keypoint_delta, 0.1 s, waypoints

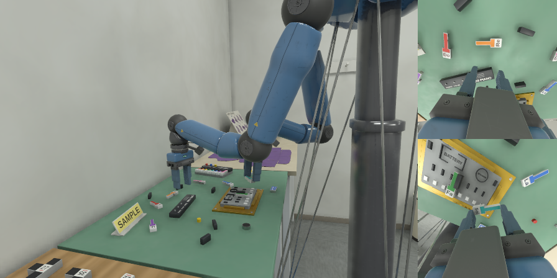R 153 293 952, -9 100 -3, -34 0 94, 59. L -115 300 919, 1 100 0, 66 0 75, 45. Base. Camera 1161, -1 15 99, 100 5 0

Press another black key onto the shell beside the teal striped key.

R483500478526501514484501470 L441502512480501512517500489 B500500500
